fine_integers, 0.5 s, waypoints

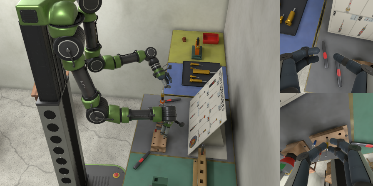R 488 -84 938, -14 12 -98, -35 -94 -6, 3, tips 0 -7 146, 12 17 146, -12 9 146. L 522 279 983, 58 0 -82, 0 -100 0, 32, tips 0 25 130, 12 -24 131, -12 -24 131. Base. Camera 424 -1361 2223, -4 78 -62, 100 4 -2
48790,-8405,93789,-29947,5303,2379,318,0,-714,14556,1151,1694,14639,-1152,934,14616,52175,27942,98339,-29934,-59,-9472,3180,0,2509,12951,1151,-2362,13089,-1152,-2401,13094,0,0,0

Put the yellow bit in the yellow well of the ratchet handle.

48643,-8129,94286,-31264,2029,-239,0,0,-359,14426,1152,1682,14644,-1151,303,14339,52168,27940,98351,-29931,-58,-9471,3195,0,2453,12977,1151,-2372,13080,-1152,-2411,13085,12,-13,-2
